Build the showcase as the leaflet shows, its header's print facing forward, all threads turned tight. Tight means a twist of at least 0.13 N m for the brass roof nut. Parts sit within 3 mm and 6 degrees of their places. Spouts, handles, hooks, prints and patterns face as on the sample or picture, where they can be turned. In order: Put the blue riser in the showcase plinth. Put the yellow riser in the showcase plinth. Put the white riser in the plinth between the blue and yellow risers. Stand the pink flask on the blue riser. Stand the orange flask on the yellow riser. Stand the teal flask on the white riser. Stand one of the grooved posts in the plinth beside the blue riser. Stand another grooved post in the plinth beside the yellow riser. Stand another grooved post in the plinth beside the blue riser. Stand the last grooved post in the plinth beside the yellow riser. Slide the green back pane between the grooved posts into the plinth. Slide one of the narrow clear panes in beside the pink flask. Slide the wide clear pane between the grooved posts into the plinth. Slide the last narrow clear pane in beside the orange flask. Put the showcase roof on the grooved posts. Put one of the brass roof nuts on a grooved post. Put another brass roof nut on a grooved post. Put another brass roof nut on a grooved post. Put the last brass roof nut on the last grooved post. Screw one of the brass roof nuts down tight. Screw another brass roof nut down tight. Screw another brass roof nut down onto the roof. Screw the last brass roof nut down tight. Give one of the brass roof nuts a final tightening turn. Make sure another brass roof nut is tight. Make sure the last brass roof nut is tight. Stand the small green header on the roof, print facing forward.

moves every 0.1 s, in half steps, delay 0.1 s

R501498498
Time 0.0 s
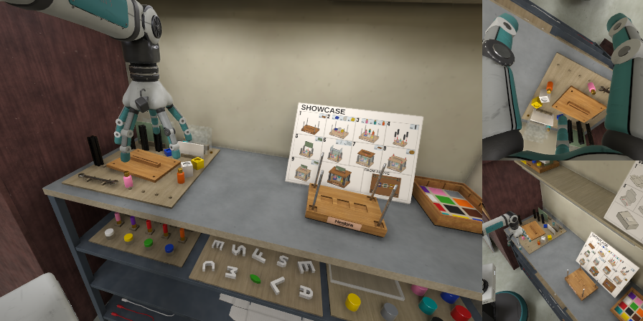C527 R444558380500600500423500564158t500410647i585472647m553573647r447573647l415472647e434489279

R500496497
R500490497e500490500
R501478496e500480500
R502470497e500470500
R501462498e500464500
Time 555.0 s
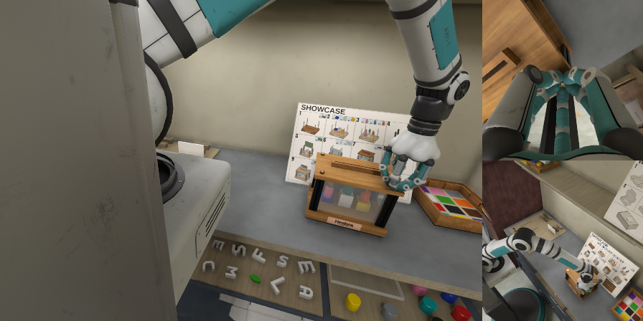C527 R605578374500600500461500408008t500487645i512497645m507509645r493509645l488497645e526461338

R498496499500578500500l518501489
R498496499498536499500
hold
hold
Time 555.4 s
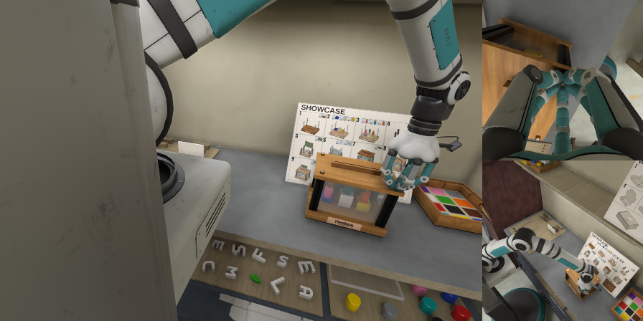C527 R605578374500600500419500442007t500487645i511497645m507509645r493509645l488497645e526461338

Ri485503491m489489491r508487491l517501490
R498496499500496500500t500506497i493501496m495495496r504493496l509500496
R498494499500492500500t500499500i500500501m500499500r500499500l501500500
R498492499501486498500i501500500m501500500r500501500l499500500
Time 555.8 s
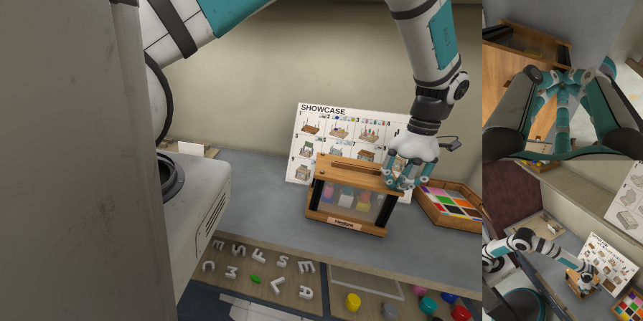C527 R605578374500600500419500441008t500487645i512497645m507509645r493510645l488497645e526461338

R497492498501474498500m500500499r500500499
R497492498500442500500t500499500i500499499m500500499r500500499l500500499
R497496498500412500500i501499499m501501499r499501499l499500499
R498498499500398500500t500497500i502499500m502502500r498502500l497499500
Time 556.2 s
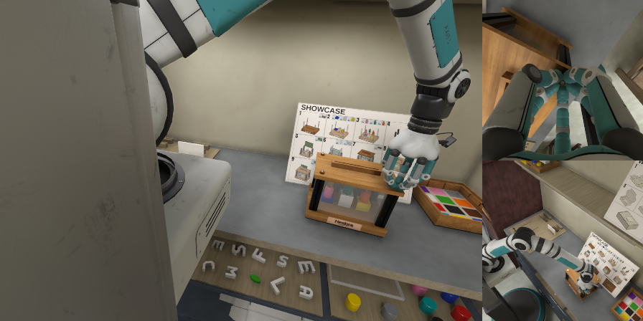C527 R605577374500600500436500423011t500486645i513496646m508510645r493511645l487497646e526461338

R498498499500396500500i503499501m502503501r498503501l496498501
R497498498500396500500t500498501i503499501m502503501r498503501
R496498499500396500500t500498501i503499501m502503501
R497498498500396500500r498502501
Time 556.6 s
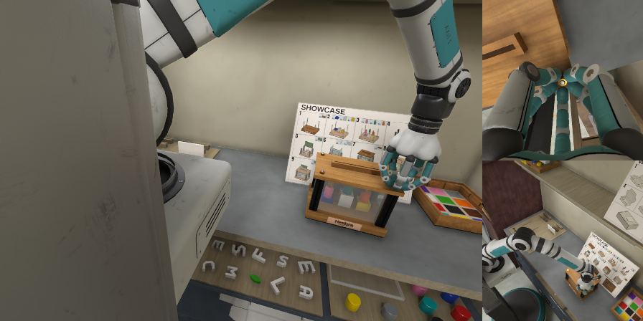C527 R605577374500600500508500400017t500483646i516495646m510513646r491513646l484495646e526461338

R498498499500396500500l499499500
R498498499500396500500
R498496499500396500500
R497496498500396500500
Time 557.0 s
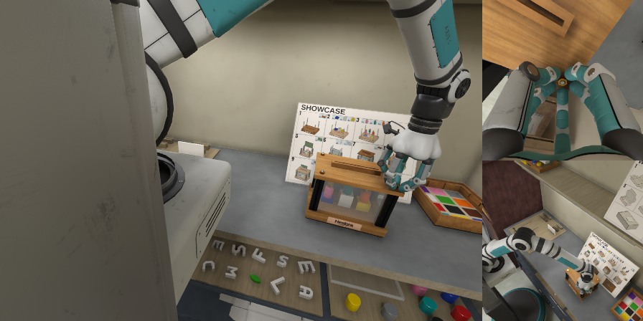C527 R605577374500600500576500435021t500481646i518495646m511515646r489515646l483494646e526461338

R497498498500396500500
R497498498500394500500
R497498500500394500500
R497498500500396500500
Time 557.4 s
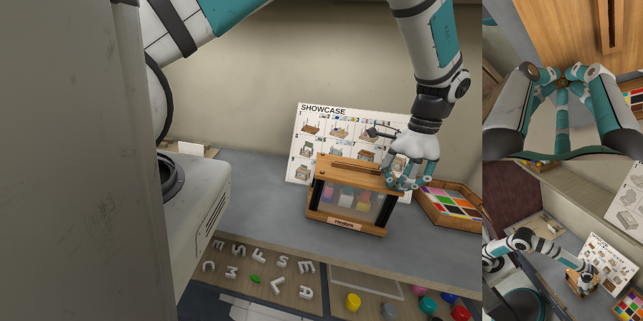C527 R605577374500600500600500508021t500481646i518495647m511515646r489515647l482494646e526461338

R497498498500396500500
R497496498500396500500
R498496499500396500500
R498498499500396500500
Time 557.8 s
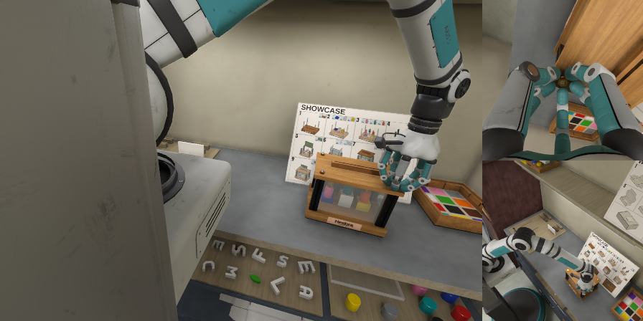C527 R605577374500600500565500576021t500481646i518495647m511515646r489515647l482494646e526461338

R497498498500396500500
R497498498500396500500
R498498499500396500500
R498498499500396500500
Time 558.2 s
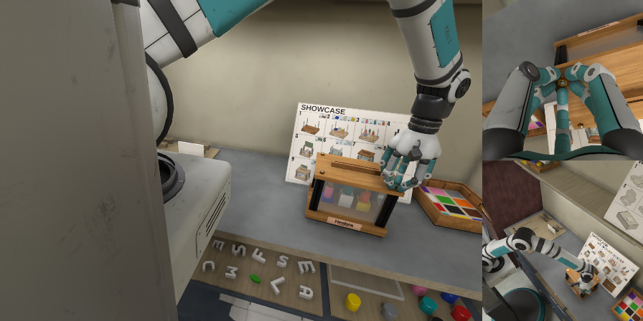C527 R605577374500600500492500600021t500481646i518495647m511515646r489515647l482494646e526461338

R496498499501396498500
R496496499501394498500
R497496498500394500500
R498498499500396500500
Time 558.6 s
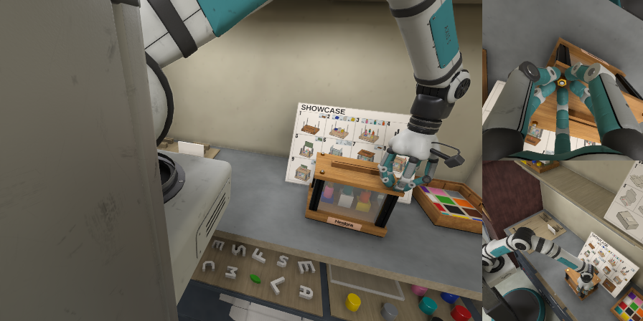C527 R605577374500600500424500565021t500481646i518495647m511515646r489515647l482494646e526461338

R498498499500396500500
R498496499500396500500
R497498498500424500500
R497498498501466498500
